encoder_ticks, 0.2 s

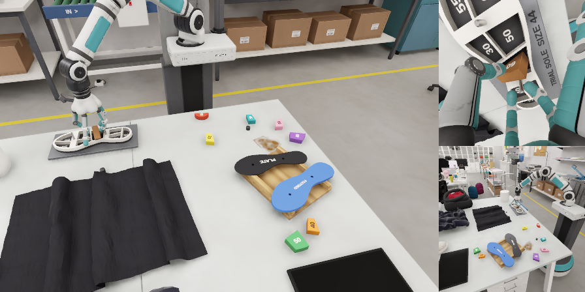R joints 51 47 83 0 50 -148, 448 -484 85, 0 0 -100, -12 99 0, 41, tips 0 -28 146, 113 -37 129, 17 23 146, -17 23 147, -110 -35 132. Torso joints 715. Base. Camera 1434 -246 765, -72 22 -66, 27 96 2
2631,2586,2991,2046,2618,361,41,0,-28,146,113,-37,129,17,23,146,-17,23,147,-110,-35,132,715,0,0,2048

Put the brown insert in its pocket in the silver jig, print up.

2631,2608,2988,2046,2597,362,38,0,-27,146,111,-36,131,17,23,146,-16,22,146,-112,-36,130,715,0,0,2048
